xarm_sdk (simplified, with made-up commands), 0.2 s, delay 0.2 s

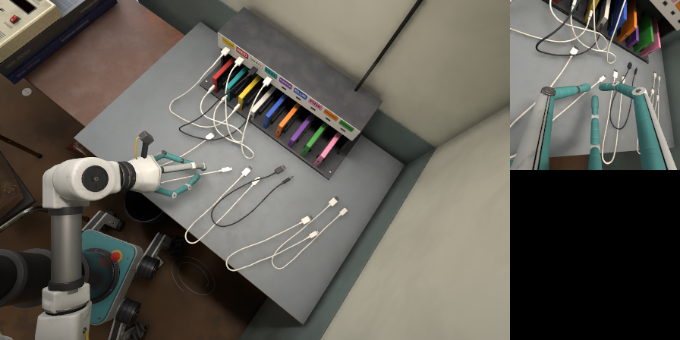R 387 -300 60, 50 -47 -73, -55 -82 16, 19, tips 0 -16 200, 14 8 199, -14 8 199. Base. Camera 180 -464 841, 32 3 -95, 33 -94 8
arm.set_servo_cartesian([386.6, -300.4, 59.5, 167.7, -41.9, -25.4])
arm.set_gripper_position(94)
arm.move_thumb(0.0, -16.2, 199.9)
arm.move_index(14.1, 7.9, 199.2)
arm.move_middle(-13.7, 8.0, 199.2)
base.move(0.0, 0.0, 0.0)

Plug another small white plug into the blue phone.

arm.set_servo_cartesian([403.1, -325.6, 54.3, 168.3, -45.1, -27.2])
arm.set_gripper_position(96)
arm.move_thumb(0.0, -16.7, 199.7)
arm.move_index(14.4, 8.0, 199.3)
arm.move_middle(-14.2, 8.4, 199.2)
base.move(0.1, 0.1, 0.0)
